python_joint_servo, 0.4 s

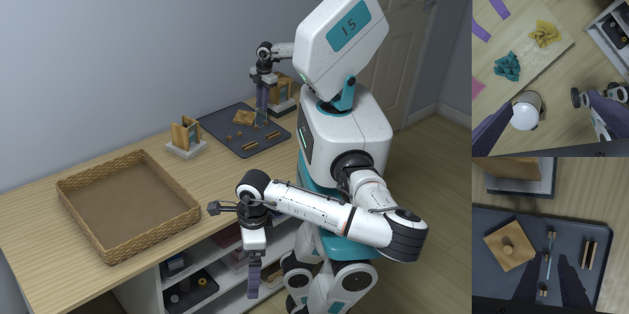R joints 81 121 -93 99 -87 79 -55, 177 -647 114, 0 0 -100, -55 84 0, 26. L joints -3 112 17 115 115 -93 29, 345 397 292, 0 0 -100, 0 -100 0, 128. Torso joints 384. Base. Camera 452 1139 1196, -7 -79 -60, -100 8 2
right.servo_j([1.408, 2.106, -1.616, 1.729, -1.515, 1.373, -0.966])
right.gripper.move(0.026)
left.servo_j([-0.047, 1.947, 0.297, 2.004, 2.014, -1.623, 0.511])
left.gripper.move(0.128)
torso.move(0.384)
base.move(0.000, 0.000, 0.000)

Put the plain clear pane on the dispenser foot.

right.servo_j([1.401, 2.094, -1.665, 1.721, -1.519, 1.319, -0.967])
